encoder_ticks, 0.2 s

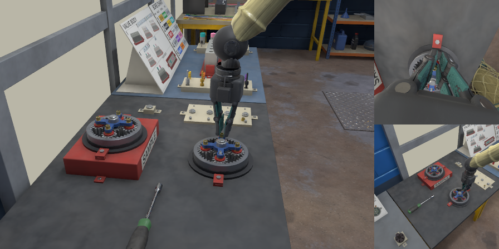R joints 151 21 4 117 -33 -38 106, 652 -313 70, 1 2 -100, -100 -6 -1, 9. Torso joints 560. Base. Camera 456 475 509, 32 -82 -47, -93 -36 0
3767,2292,2091,3374,1672,1613,3254,9,560,0,0,2048

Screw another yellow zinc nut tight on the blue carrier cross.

3777,2216,2040,3387,1799,1650,3492,0,561,0,0,2048
